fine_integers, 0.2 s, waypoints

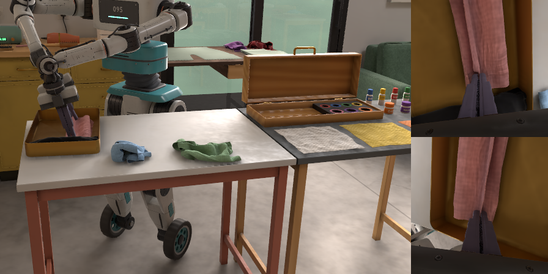R 411 -29 27, -26 32 -91, 59 -70 -41, 2. L 567 104 29, -16 19 -97, -62 74 24, 2. Base. Camera 1747 1252 618, -83 -43 -35, -47 88 3
41100,-2921,2695,-25710,-9374,1957,190,56701,10433,2852,10401,-28512,-3520,202,0,0,0

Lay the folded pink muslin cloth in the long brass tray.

41037,-3031,2593,-25663,-9459,2100,1190,56871,10583,2651,10400,-28510,-3516,902,-2,-1,4
